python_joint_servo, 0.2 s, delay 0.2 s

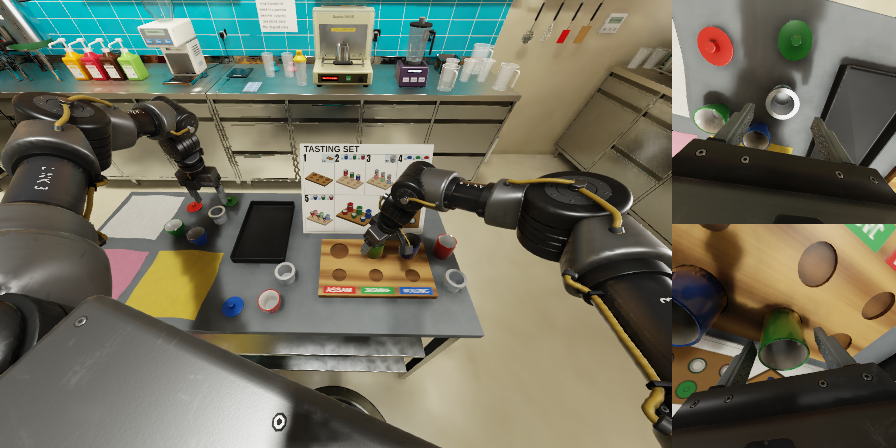R joints 87 -5 -110 68 -56 0 105, 576 64 61, 13 21 -97, -86 51 0, 80. L joints 99 54 -128 55 -67 22 110, 531 626 108, 0 -1 -100, 28 -96 1, 80. Torso joints 839. Base. Head 20 49. Camera 124 27 653, 62 23 -75, 34 -94 0
right.servo_j([1.514, -0.089, -1.921, 1.181, -0.986, 0.007, 1.839])
right.gripper.move(0.080)
left.servo_j([1.724, 0.946, -2.232, 0.968, -1.164, 0.380, 1.926])
left.gripper.move(0.080)
torso.move(0.839)
base.move(0.000, 0.000, 0.000)
head.move(0.349, 0.851)

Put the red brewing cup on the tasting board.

right.servo_j([1.547, -0.079, -1.895, 1.211, -1.018, 0.017, 1.857])
left.servo_j([1.725, 0.947, -2.232, 0.969, -1.164, 0.379, 1.927])
